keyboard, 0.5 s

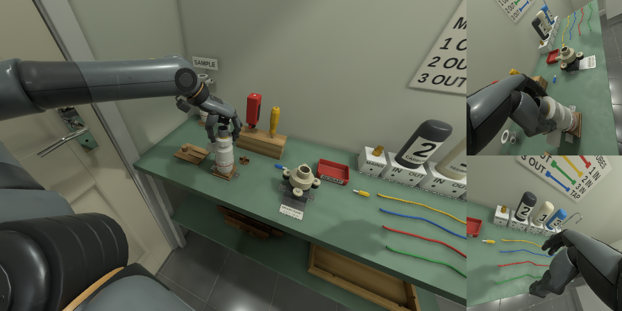R 443 250 162, 0 100 0, 85 0 52, 74, tips 17 1 123, 28 92 125, 6 92 124, -13 40 67. L -30 324 455, -1 100 3, -96 0 -27, 47, tips 17 -14 124, 26 -78 125, 6 -78 125, -14 -43 56. Base. Camera 483, 0 66 75, 100 0 0

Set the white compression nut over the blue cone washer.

R> x1 L> a2 s1 k1 e56 x15
